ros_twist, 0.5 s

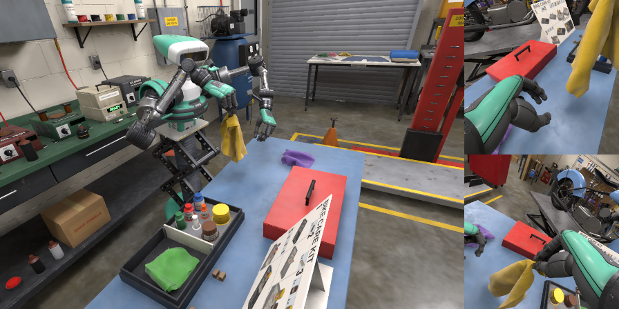R 518 -228 347, 16 19 -97, 98 9 18, 0, tips 14 40 125, 22 50 126, 5 45 123, -10 43 56, -22 42 51. L 527 -41 162, -24 -43 -87, -86 51 -2, 25, tips 15 -28 124, 24 -68 125, 7 -68 125, -10 -40 66, -22 -39 59. Base. Camera 1037 -955 663, -51 70 -49, 82 56 -5

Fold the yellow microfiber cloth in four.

right_twist: {linear: {x: 0.012, y: 0.007, z: 0.000}, angular: {x: 0.00, y: 0.00, z: -0.20}}
right_gripper: {position: 0.000}
right_thumb: {thumb_x: 0.000, thumb_y: 0.000, thumb_z: 0.000}
right_index: {index_x: 0.000, index_y: 0.000, index_z: 0.000}
right_middle: {middle_x: 0.000, middle_y: 0.000, middle_z: 0.000}
right_ring: {ring_x: 0.000, ring_y: 0.000, ring_z: 0.000}
right_little: {little_x: 0.000, little_y: 0.000, little_z: 0.000}
left_twist: {linear: {x: -0.042, y: -0.005, z: 0.018}, angular: {x: -0.16, y: 0.07, z: 0.43}}
left_gripper: {position: 0.028}
left_thumb: {thumb_x: 0.000, thumb_y: 0.000, thumb_z: 0.000}
left_index: {index_x: 0.000, index_y: 0.000, index_z: 0.000}
left_middle: {middle_x: 0.000, middle_y: 0.000, middle_z: 0.000}
left_ring: {ring_x: 0.000, ring_y: 0.000, ring_z: 0.000}
left_little: {little_x: 0.000, little_y: 0.000, little_z: 0.000}
cmd_vel: {linear: {x: 0.000, y: 0.000}, angular: {z: 0.000}}
